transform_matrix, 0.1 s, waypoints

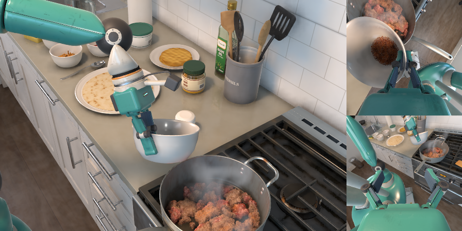R 293 -63 389, 5 92 -39, 98 -12 -16, 96. L 424 297 237, 37 -34 -87, -25 -93 25, 5. Camera 558 -259 773, -13 77 -62, 99 17 1
right matrix: 0.193 0.980 0.048 0.293 0.376 -0.119 0.919 -0.063 0.906 -0.160 -0.391 0.389; gripper: 0.096
left matrix: 0.893 -0.253 0.373 0.424 -0.124 -0.934 -0.335 0.297 0.433 0.253 -0.865 0.237; gripper: 0.005

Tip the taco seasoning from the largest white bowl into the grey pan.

right matrix: 0.193 0.980 0.047 0.293 0.376 -0.118 0.919 -0.064 0.906 -0.160 -0.391 0.389
left matrix: 0.884 -0.275 0.379 0.474 -0.055 -0.864 -0.500 0.238 0.465 0.421 -0.779 0.250; gripper: 0.000
